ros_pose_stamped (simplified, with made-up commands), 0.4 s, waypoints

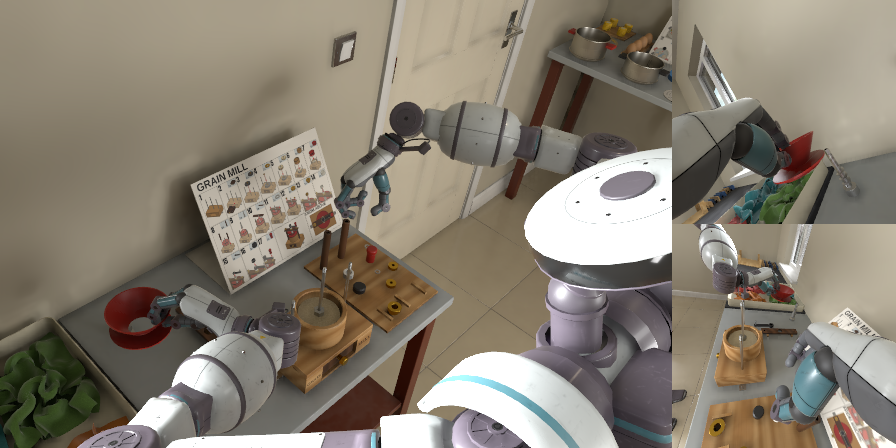R 678 -300 1003, -26 14 -95, 48 88 0, 22, tips 24 28 134, 25 87 136, 9 54 93. L 751 212 957, 66 38 -65, -56 -32 -76, 0, tips 21 -52 152, 30 -68 155, 6 -71 154. Base. Camera -22 675 1992, 47 -59 -65, -72 -69 11
right_pose: {position: {x: 0.6776, y: -0.3002, z: 1.0026}, orientation: {x: -0.242, y: -0.958, z: -0.037, w: 0.148}}
right_gripper: {position: 0.0222}
right_thumb: {thumb_x: 0.0242, thumb_y: 0.0282, thumb_z: 0.1336}
right_index: {index_x: 0.0250, index_y: 0.0874, index_z: 0.1357}
right_middle: {middle_x: 0.0088, middle_y: 0.0543, middle_z: 0.0927}
left_pose: {position: {x: 0.7511, y: 0.2116, z: 0.9573}, orientation: {x: -0.784, y: 0.457, z: -0.211, w: 0.364}}
left_gripper: {position: 0.0000}
left_thumb: {thumb_x: 0.0212, thumb_y: -0.0515, thumb_z: 0.1519}
left_index: {index_x: 0.0301, index_y: -0.0680, index_z: 0.1546}
left_middle: {middle_x: 0.0064, middle_y: -0.0711, middle_z: 0.1541}
base: {forward: 0.0000, left: 0.0000, turn_left: 0.000}

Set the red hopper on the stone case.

right_pose: {position: {x: 0.6774, y: -0.3007, z: 1.0017}, orientation: {x: -0.242, y: -0.958, z: -0.037, w: 0.148}}
right_gripper: {position: 0.0224}
right_index: {index_x: 0.0249, index_y: 0.0874, index_z: 0.1357}
right_middle: {middle_x: 0.0088, middle_y: 0.0543, middle_z: 0.0928}
left_pose: {position: {x: 0.7584, y: 0.1378, z: 1.0100}, orientation: {x: -0.761, y: 0.500, z: -0.229, w: 0.346}}
left_thumb: {thumb_x: 0.0266, thumb_y: -0.0864, thumb_z: 0.1344}
left_index: {index_x: 0.0286, index_y: -0.0423, index_z: 0.1424}
left_middle: {middle_x: 0.0069, middle_y: -0.0601, middle_z: 0.1491}
base: {forward: 0.0001, left: 0.0000, turn_left: 0.000}
